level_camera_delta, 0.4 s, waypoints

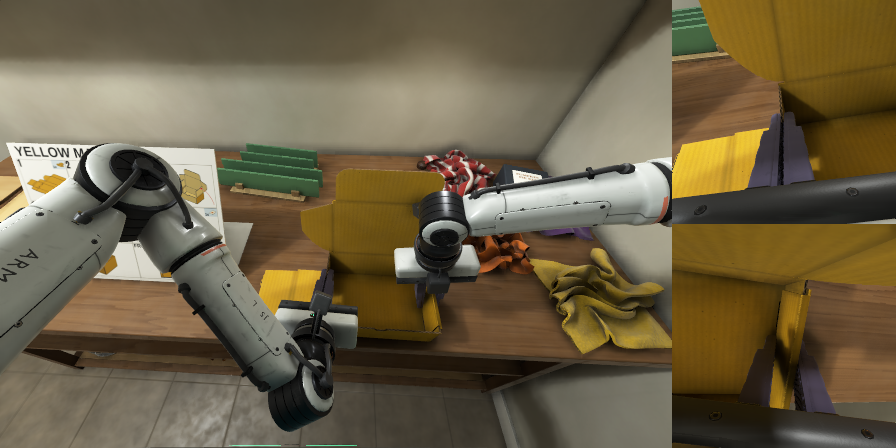R 193 514 236, 18 98 -1, 98 -18 -7, 19. L -19 484 276, 9 47 88, 100 0 -10, 2. Base. Head 0 49. Camera 539, 0 75 66, 100 0 0

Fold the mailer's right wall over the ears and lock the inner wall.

R499504498499499495517 L499504500502500500498 B499500500 E501500
